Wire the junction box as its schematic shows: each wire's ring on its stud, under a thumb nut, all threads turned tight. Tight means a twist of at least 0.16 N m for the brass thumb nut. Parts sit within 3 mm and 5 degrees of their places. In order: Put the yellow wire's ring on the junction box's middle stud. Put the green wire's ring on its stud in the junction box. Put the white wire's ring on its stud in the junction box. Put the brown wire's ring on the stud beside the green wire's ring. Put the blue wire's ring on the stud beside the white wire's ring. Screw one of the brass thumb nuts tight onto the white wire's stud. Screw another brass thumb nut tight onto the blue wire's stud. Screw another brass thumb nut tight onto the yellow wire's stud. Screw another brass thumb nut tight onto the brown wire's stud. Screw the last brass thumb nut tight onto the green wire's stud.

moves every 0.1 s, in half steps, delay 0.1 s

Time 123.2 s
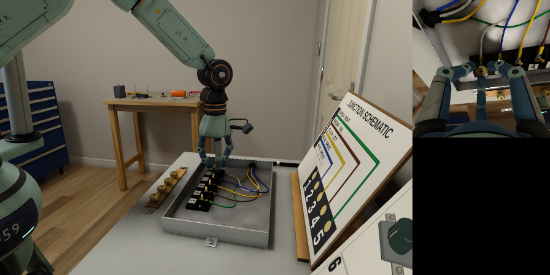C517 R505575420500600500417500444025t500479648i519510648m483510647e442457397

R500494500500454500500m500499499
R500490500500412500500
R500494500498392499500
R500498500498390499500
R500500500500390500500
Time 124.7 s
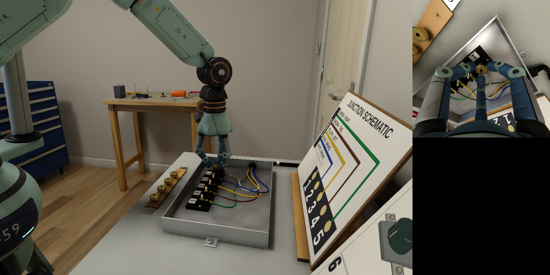C517 R505573420500600500598500518024t500480647i518510647m483510646e441456397

R500500500500388500500
R500500500498390499500
R500500500498388499500
R500500500500388500500
R500500500500388500500
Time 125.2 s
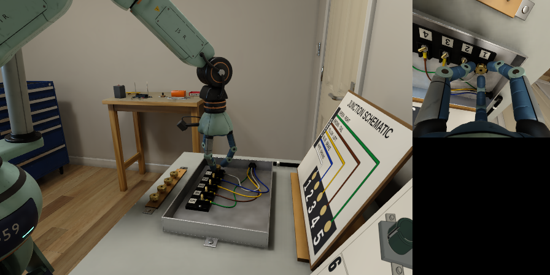C517 R505573420500600500535500594024t500480647i518510647m483510646e441456397

R500500500498388499500
R500500500498388499500
R500500500500390500500
R500500500500390500500
R500500500498388499500
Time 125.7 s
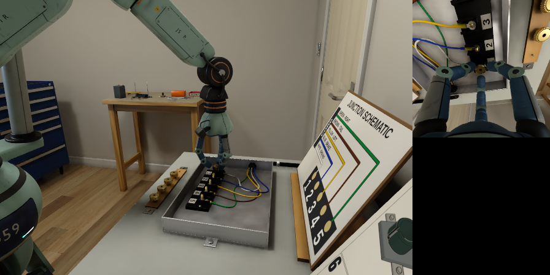C517 R505573420500600500437500577024t500480647i518510647m483510646e441456397

R500500500498388499500
R500506500500390500500
R500510500500398500500
R500508500500434500500
R500502500500476500500
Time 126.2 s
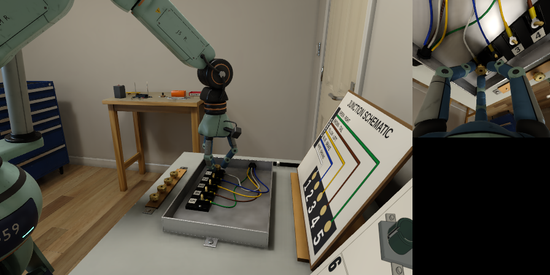C517 R505574420500600500400500497024t500480647i518510647m483510646e442457397

R500500500
hold
Rt500505500i495497500m504498501
hold
Rt500505500i495497500m504498500
Rt500502499i497498499
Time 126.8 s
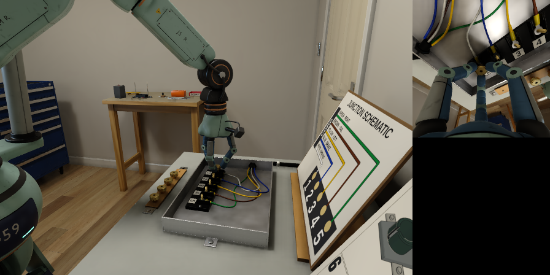C517 R505575420500600500401500487019t500482647i515509648m485509647e442457397

Rt500506497i493496496m507496496
Rt500509495i488493493m512493493
R500500500500506500500t500511495i487492492m513493493
R500500500500546500500
R500500500500588500500
R500500500500606500500
R500500500502610501500
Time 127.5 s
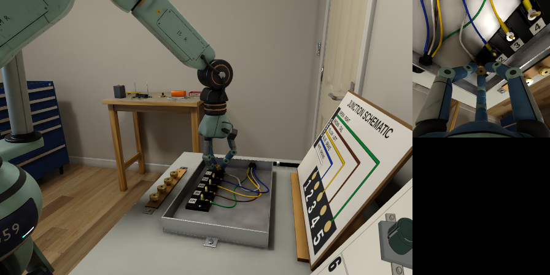C517 R505575420500600500402500520017t500483647i514508647m486508646e442457397

R500500500502612501500
R498500499500612500500
R498500499500612500500
R498498499500612500500
R498498499502610501500
